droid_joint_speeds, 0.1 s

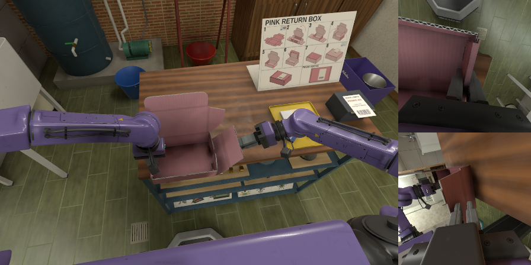R joints 40 75 112 105 -21 -61 8, 420 -197 901, 1 89 -45, 0 -45 -89, 12. L joints 100 31 57 111 -71 -79 101, 422 112 860, 0 9 -100, 0 100 9, 14. Torso joints 786. Base. Head -9 57. Camera 119 -10 1489, 53 -8 -84, -15 -99 0

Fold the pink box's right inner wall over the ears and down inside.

[-0.09, -0.24, 0.02, -0.08, 0.08, 0.06, -0.13, 0.87, 0.00, 0.00, 0.00, 0.00, 0.00, 0.00, 0.00, 1.00, 0.000, 0.000, 0.000, 0.00, 0.00, 0.00]
